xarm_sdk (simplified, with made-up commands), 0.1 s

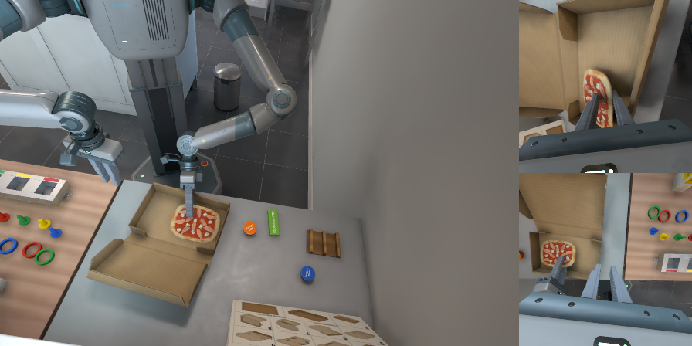R 512 -181 1052, 0 0 -100, -56 -83 0, 22. L 560 22 837, 52 -15 -84, -80 24 -55, 32. Base. Camera 1060 -5 1757, -52 29 -80, 34 93 12
right.set_servo_cartesian([512.0, -180.6, 1052.0, 179.9, 0.0, -33.8])
right.set_gripper_position(146)
left.set_servo_cartesian([559.9, 21.9, 836.6, -147.0, 0.1, -106.5])
left.set_gripper_position(211)
base.move(0.0, 0.0, 0.0)

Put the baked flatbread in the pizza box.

right.set_servo_cartesian([512.0, -180.4, 1052.1, 179.9, -0.1, -33.8])
left.set_servo_cartesian([545.2, 26.3, 867.1, -151.3, 0.2, -106.5])
left.set_gripper_position(209)
base.move(0.1, 0.0, 0.0)
